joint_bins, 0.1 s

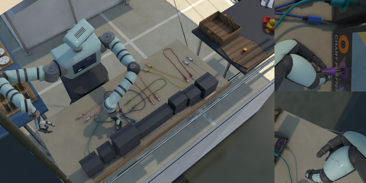R joints 96 131 -80 124 -88 63 -75, 436 -420 219, 56 66 -50, 17 -68 -71, 18, tips 13 18 105, 13 61 105, 5 37 62. L joints 98 24 -85 81 -149 76 22, 630 -80 43, 78 -52 -34, 8 -47 88, 1, tips 12 -30 103, 14 -49 105, 6 -38 53. Torso joints 170. Base. Camera 1293 -369 1628, -45 31 -84, 61 80 -3

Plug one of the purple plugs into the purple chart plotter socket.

128 128 128 128 128 128 128 59 128 128 128 128 128 128 128 128 128 128 126 128 124 129 126 126 0 128 131 129 128 126 130 128 128 128 128 128 128 128
